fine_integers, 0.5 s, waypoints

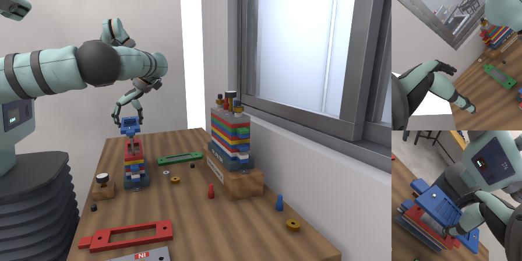R 421 -13 994, 0 4 -100, -100 -1 0, 53, tips 12 6 104, 20 72 105, 6 71 105. L 496 169 1126, 0 0 -100, -100 0 0, 81, tips 13 10 103, 18 -89 104, 3 -90 105. Base. Camera 450 -800 1180, 23 93 -28, 97 -25 -5
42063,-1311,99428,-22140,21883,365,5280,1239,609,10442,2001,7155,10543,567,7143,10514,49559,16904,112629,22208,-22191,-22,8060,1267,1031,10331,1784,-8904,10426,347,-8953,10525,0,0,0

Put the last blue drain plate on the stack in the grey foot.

41989,-1327,97613,-22139,21879,368,3741,1438,3408,9962,1908,5857,10444,480,5765,10241,49564,16892,112631,22218,-22199,-18,8060,1267,1031,10331,1784,-8904,10426,347,-8953,10525,-15,0,3
